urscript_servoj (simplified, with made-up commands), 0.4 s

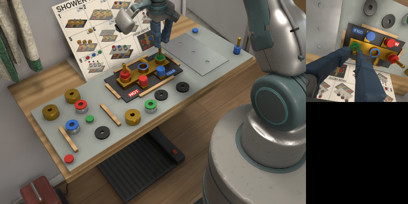R joints 5 35 103 1 41 -8, 575 -47 137, 0 1 -100, -5 100 1, 19. Torso joints 185. Camera -152 469 773, 57 -38 -73, -58 -81 -4
servoj([0.0898, 0.6099, 1.8053, 0.0117, 0.7213, -0.1458])
rq_move(200)
set_torso([0.185])

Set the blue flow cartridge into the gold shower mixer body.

servoj([0.1873, 0.5579, 1.8450, 0.0116, 0.7378, -0.2430])
